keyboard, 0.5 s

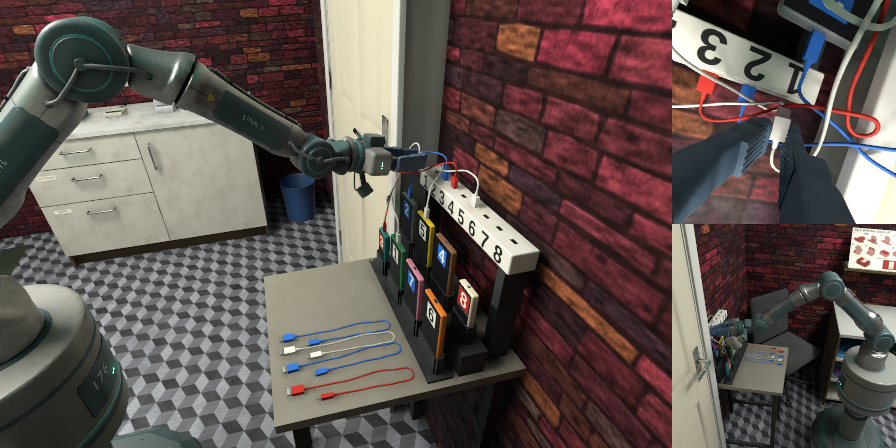R 160 323 793, 89 22 39, -41 3 91, 14. Base. Camera 1360, -3 52 85, 100 6 0

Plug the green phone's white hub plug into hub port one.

> d28 f3 w9 i1 e1 j1 x13
